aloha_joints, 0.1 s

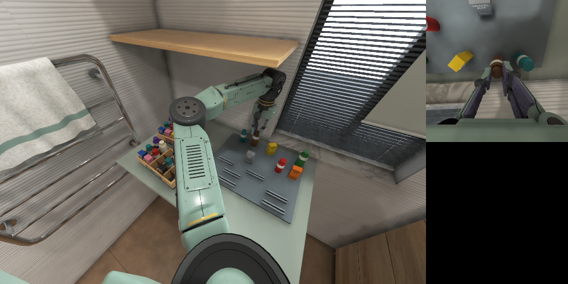R joints -35 105 90 78 -104 -93 -22, 816 -48 104, 0 0 -100, 36 93 0, 20. Torso joints 553. Base. Camera 235 22 547, 70 19 -69, 26 -96 0
[-0.614, 1.825, 1.568, 1.360, -1.817, -1.629, -0.386, 0.17, 0.553, 0.000, 0.000, 0.000]

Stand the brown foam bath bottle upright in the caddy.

[-0.613, 1.850, 1.561, 1.347, -1.839, -1.644, -0.377, 0.11, 0.553, 0.000, 0.000, 0.000]
